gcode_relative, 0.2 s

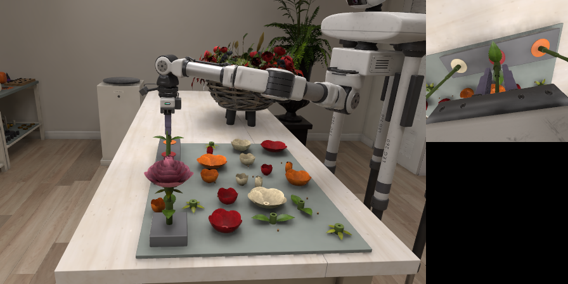R 872 -90 1034, 0 0 -100, -20 -98 0, 25. Base. Camera 1053 999 1381, -29 -90 -33, -96 29 4

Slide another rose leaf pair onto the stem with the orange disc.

G91 G1 X-0.1 Y0.0 Z8.8
